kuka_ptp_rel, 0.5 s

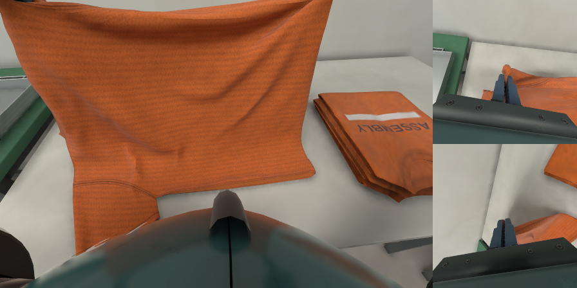R joints 122 48 -89 91 -81 77 -87, 549 -195 1136, 56 28 -78, -53 -61 -59, 4. L joints 146 75 -106 116 -91 82 41, 453 341 1136, 73 -1 -69, -1 -100 0, 5. Torso joints 278. Base. Head 3 50. Camera 106 4 1201, 64 3 -77, 5 -100 0

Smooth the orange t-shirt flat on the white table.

R: PTP_REL {A1 8.71, A2 1.46, A3 3.35, A4 0.43, A5 6.96, A6 8.37, A7 2.20}
R: GRIP(0.9)
L: PTP_REL {A1 6.23, A2 1.15, A3 9.55, A4 -0.07, A5 7.76, A6 9.22, A7 -2.78}
L: GRIP(6.9)
